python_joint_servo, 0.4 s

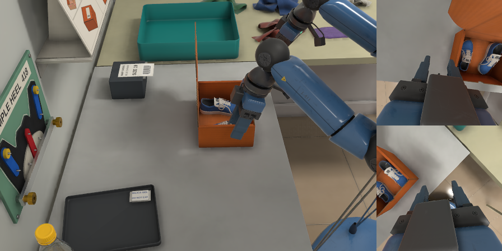R joints -17 6 113 -5 -94 11, 528 -96 146, 42 4 -91, 9 -100 0, 60. L joints -2 -6 124 -13 -103 37, 429 252 124, 24 20 -95, 64 -77 0, 46. Torso joints 722. Base. Camera -22 924 826, 51 -56 -65, -75 -66 -3
right.servo_j([-0.302, 0.106, 1.965, -0.087, -1.645, 0.185])
right.gripper.move(0.060)
left.servo_j([-0.033, -0.110, 2.164, -0.219, -1.805, 0.653])
left.gripper.move(0.046)
torso.move(0.722)
base.move(0.000, 0.000, 0.000)

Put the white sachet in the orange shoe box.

right.servo_j([-0.302, 0.108, 1.961, -0.088, -1.644, 0.185])
left.servo_j([0.262, -0.187, 2.233, -0.150, -1.746, 0.403])
